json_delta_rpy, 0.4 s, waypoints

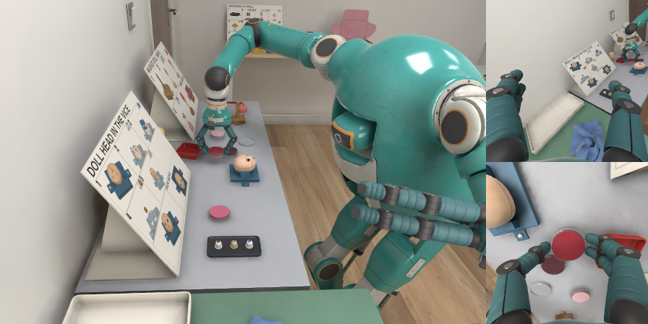R 398 -328 796, 0 -1 -100, 90 -44 1, 52, tips 0 -33 145, 12 35 147, -12 35 147. L 413 411 1118, 62 -79 -7, -73 -54 -41, 126, tips 0 75 145, 12 -74 147, -12 -74 147. Base. Camera 676 667 1346, -30 -81 -50, -94 33 3

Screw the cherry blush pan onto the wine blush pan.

{"right": {"position": {"x": -47.9, "y": -33.3, "z": -1.5}, "rotation": {"roll": 0.3, "pitch": 0.2, "yaw": 41.1}, "grip": 0.30, "thumb": {"thumb_x": 0.0, "thumb_y": 10.5, "thumb_z": -1.9}, "index": {"index_x": 0.0, "index_y": -9.4, "index_z": -1.2}, "middle": {"middle_x": 0.0, "middle_y": -9.4, "middle_z": -1.2}}, "left": {"position": {"x": -0.2, "y": -0.1, "z": 0.1}}}
